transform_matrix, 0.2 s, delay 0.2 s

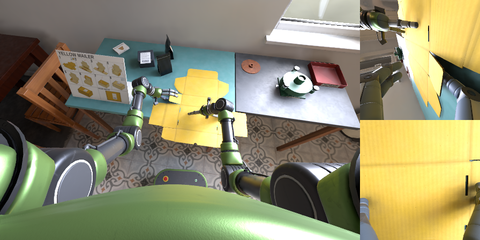R 533 -138 778, 24 -2 -97, -4 -100 1, 126, tips 0 -103 126, 12 102 129, -12 104 127. L 633 77 835, 7 -92 -40, 19 40 -90, 73, tips 0 46 146, 12 -44 147, -12 -44 147. Base. Camera 90 5 1622, 43 2 -90, 5 -100 0
right matrix: 0.970 -0.039 0.240 0.533 -0.035 -0.999 -0.022 -0.138 0.240 0.013 -0.971 0.778; gripper: 0.126; thumb: 0.000 -0.103 0.126; index: 0.012 0.102 0.129; middle: -0.012 0.104 0.127
left matrix: -0.978 0.192 0.075 0.633 0.009 0.402 -0.915 0.077 -0.206 -0.895 -0.395 0.835; gripper: 0.073; thumb: 0.000 0.046 0.146; index: 0.012 -0.044 0.147; middle: -0.012 -0.044 0.147
base: 0.000 0.000 0.000

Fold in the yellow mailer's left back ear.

right matrix: 0.970 -0.042 0.238 0.533 -0.035 -0.999 -0.034 -0.139 0.239 0.025 -0.971 0.765; thumb: 0.000 -0.102 0.127; middle: -0.012 0.100 0.130
left matrix: -0.979 0.192 0.074 0.636 0.009 0.402 -0.916 0.077 -0.205 -0.895 -0.395 0.835; gripper: 0.071; thumb: 0.000 0.043 0.145
